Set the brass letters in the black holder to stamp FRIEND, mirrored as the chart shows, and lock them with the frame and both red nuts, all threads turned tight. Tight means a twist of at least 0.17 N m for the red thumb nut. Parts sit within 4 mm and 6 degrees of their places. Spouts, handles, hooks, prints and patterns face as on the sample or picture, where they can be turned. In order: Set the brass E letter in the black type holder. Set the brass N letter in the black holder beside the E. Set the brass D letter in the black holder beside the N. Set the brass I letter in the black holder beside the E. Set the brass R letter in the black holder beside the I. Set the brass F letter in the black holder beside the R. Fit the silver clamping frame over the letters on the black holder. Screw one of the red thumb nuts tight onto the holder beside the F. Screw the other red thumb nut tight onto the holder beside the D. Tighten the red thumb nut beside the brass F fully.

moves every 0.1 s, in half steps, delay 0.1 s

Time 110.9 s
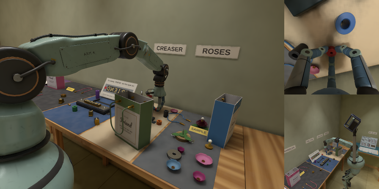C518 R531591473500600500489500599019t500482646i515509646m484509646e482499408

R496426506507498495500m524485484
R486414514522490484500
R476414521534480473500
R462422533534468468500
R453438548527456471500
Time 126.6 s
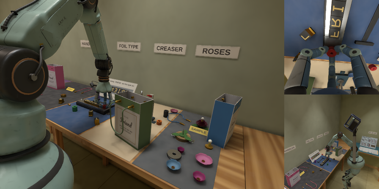C518 R450585460500600500588500548019t500483646i516507646m485510646e443456404

R501498497500604500500
R501498497500606500500
R501498497500606500500
R501498497500606500500
R499498498499606498500
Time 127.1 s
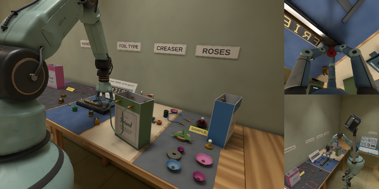C518 R450585460500600500588500453019t500483645i516507646m485510646e443456404

R499498498499604498500
R499498498500606500500i474491484m524484483
R499498498500598500500
R499498498499560498500
hold
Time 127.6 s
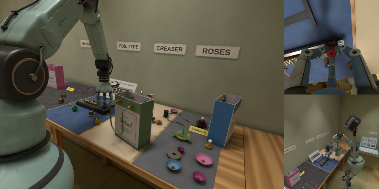C518 R450586460500600500515500401019t500483645i515508646m485510646e443456404

R499498498500504500500
hold
Rt500514493i480492489m519488488
R497498499500498500500t500505498i493497497m507496497
R499498498500496500500t500499500i501501500m499500500
R499498498500494500500t500497500i502502500m497501500
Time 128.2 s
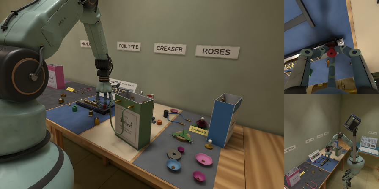C518 R450585460500600500511500401020t500482646i516508646m484510646e443456404

R499500498500488500500t500496500i503502500m497502500
R500500500500466500500
R500500500500442500500
R500500500500418500500i502501500m499501500
R500498500500402500500t500499500i502502500m498500500
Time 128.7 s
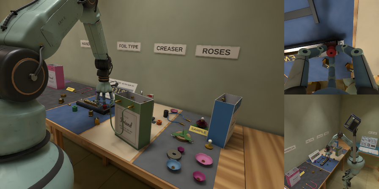C518 R450585459500600500543500410029t500477646i519510646m481512646e443456404

R500498500500398500500t500498500m498500500
R500500500498396501500
R501500502498396501500
R501500502501396502500
R500500500501396502500
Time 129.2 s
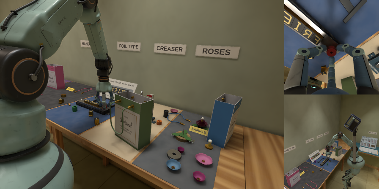C518 R450585460500600500599500485033t500476646i521512646m479512646e443456404

R500500500500394500500
R500500500500396500500
R500500500500394500500
R500500500500396500500
R500500500498396501500
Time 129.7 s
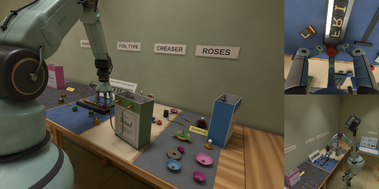C518 R450585459500600500566500575033t500476646i521512646m479512646e443456404

R500500500498396501500
R500500500500396500500
R500500500500394500500
R500500500500396500500
R500500500500396500500
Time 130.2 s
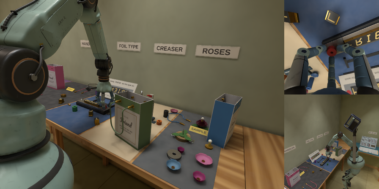C518 R450585459500600500483500599033t500476646i521512646m479512646e443456404

R500500500500394500500
R500500500498394501500
R500500500498394501500
R500500500500396500500
R500500500500396500500
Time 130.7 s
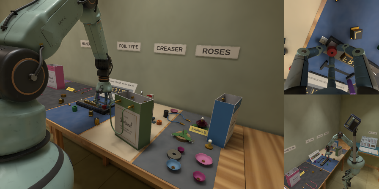C518 R450585459500600500408500540033t500476646i521512646m479512646e443456404

R500500500500396500500
R500500500500396500500
R500500500500396500500
R500500500500396500500
R500500500500396500500
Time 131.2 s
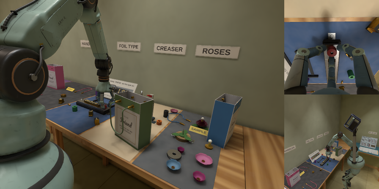C518 R450585459500600500416500446033t500476646i521512646m479512646e443456404

R500500500498402501500
R500500500498438501500
R500500500500478500500
hold
hold
